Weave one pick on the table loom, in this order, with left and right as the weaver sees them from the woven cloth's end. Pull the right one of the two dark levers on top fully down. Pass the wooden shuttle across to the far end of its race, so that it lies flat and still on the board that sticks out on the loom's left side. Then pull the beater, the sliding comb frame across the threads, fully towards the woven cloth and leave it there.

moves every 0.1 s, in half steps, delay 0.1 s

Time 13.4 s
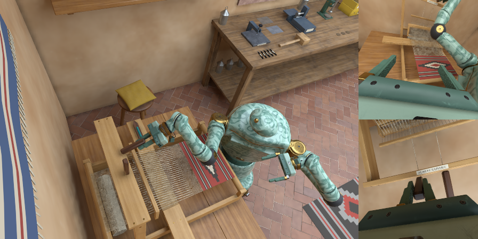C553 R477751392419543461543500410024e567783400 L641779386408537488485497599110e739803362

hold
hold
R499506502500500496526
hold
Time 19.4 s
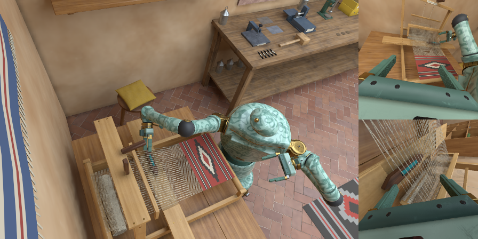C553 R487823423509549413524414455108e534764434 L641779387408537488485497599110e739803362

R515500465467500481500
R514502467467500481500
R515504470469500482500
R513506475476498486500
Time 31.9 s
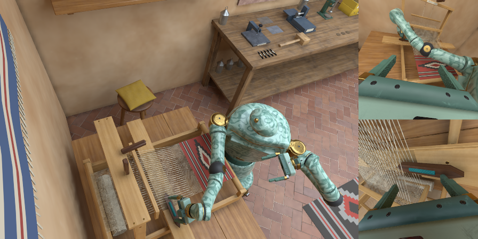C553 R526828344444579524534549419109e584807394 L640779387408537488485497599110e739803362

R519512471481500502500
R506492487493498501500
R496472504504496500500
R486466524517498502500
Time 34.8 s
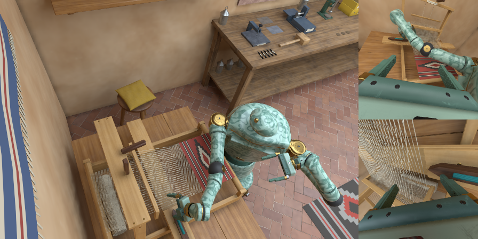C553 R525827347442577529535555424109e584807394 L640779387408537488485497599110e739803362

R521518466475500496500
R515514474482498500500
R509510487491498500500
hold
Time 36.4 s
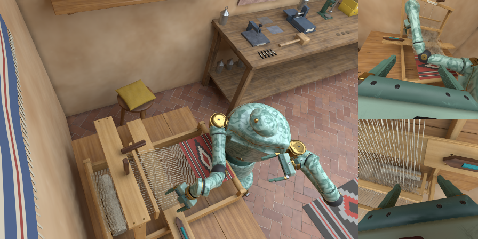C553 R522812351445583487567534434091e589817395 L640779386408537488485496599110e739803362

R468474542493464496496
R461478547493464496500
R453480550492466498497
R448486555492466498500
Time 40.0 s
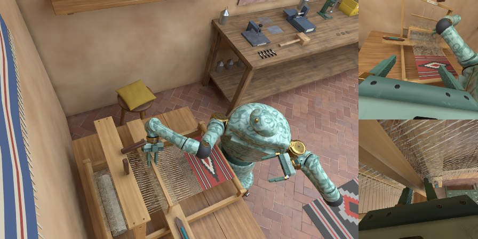C553 R499812401505574433594520529029e562773406 L640779386408537488485496599110e739803362

R587498546e559462498
R586498547e560462501
R586498547e557468502
R586498547
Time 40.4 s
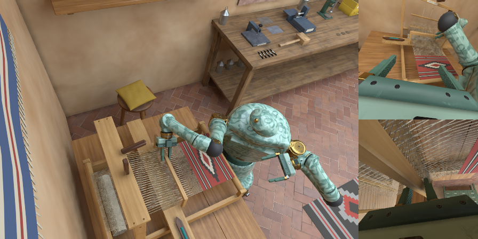C553 R515812408505574433594520529029e571767405 L640779386408537488485496599110e739803362

R581498545e549478504
R564498537
R547498528
R522498518
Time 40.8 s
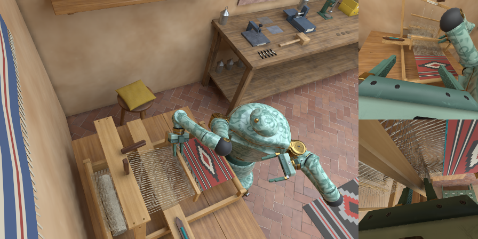C553 R531812416505574433594520529029e582762406 L640779386408537488485496599110e739803362

R506498510
hold
hold
R503498508499504497533
R500494509499504497537
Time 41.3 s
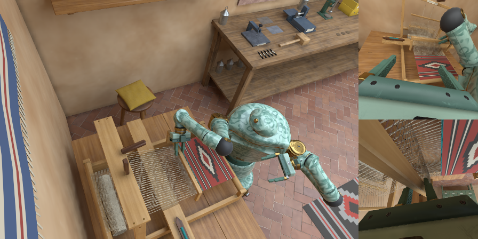C553 R532812417505574433594519529034e583762406 L640779386408537488485496599110e739803362

R497476514
R495454520499502502508
R494430530
R495416538500500500503
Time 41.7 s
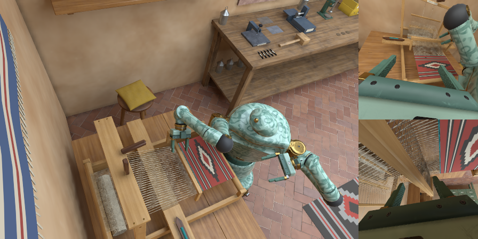C553 R531804421504574433594520528072e583756410 L640779386408537488485496599110e739803362

R496426534
R497448523
R498474513
R500490504
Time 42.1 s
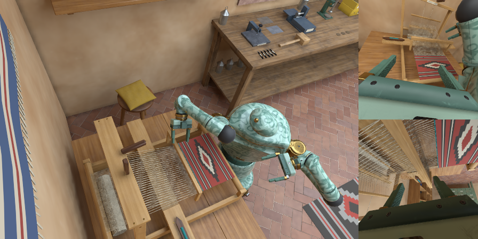C553 R531792426505574433594520528075e584748416 L640779386408537488485496599110e739803362

hold
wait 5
R499500502
hold
hold
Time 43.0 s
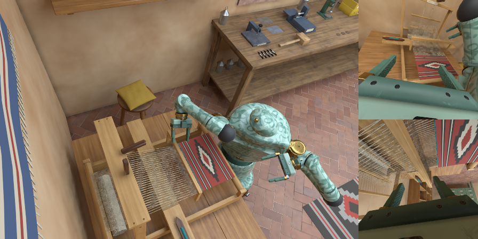C553 R531792426505574433594520528075e584748417 L640779386408537488485497599110e739803362

hold
hold
hold
hold
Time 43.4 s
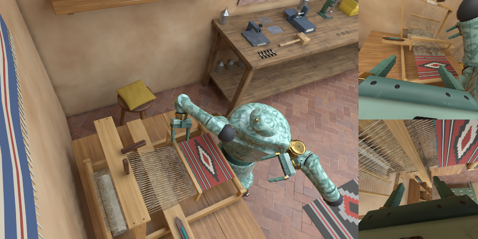C553 R531792426505574433594520528075e584748417 L640779386408537488485497599110e739803362

hold
hold
hold
hold
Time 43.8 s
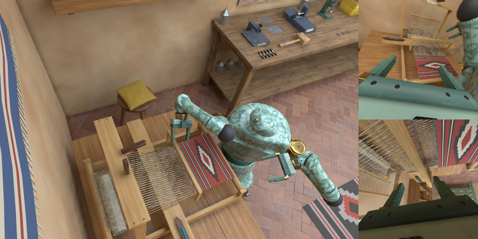C553 R531792426505574433594520528075e584748417 L640779386408537488485497599110e739803362

done
